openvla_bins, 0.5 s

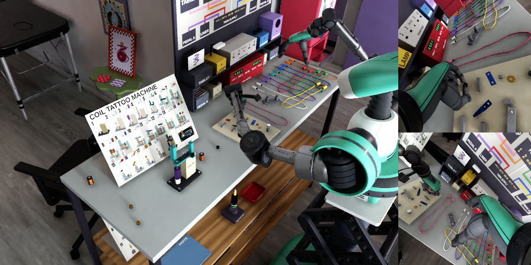R 405 -319 1539, 0 77 64, -85 -34 40, 96, tips 15 -12 123, 21 106 124, 4 106 125, -13 107 122, -28 104 102. L 191 -86 1669, 0 76 64, -35 60 -72, 4, tips 18 -33 107, 19 -59 108, 7 -44 65, -10 -42 57, -22 -42 52. Base. Camera 1950, 0 -76 -65

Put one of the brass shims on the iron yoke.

128 128 128 128 128 128 255 128 128 128 128 128 128 128 128 128 128 128 128 128 128 128 104 107 62 130 83 88 1 128 128 128 128 128 128 128 128 128 128 128 128 128 128 128 128 128 128
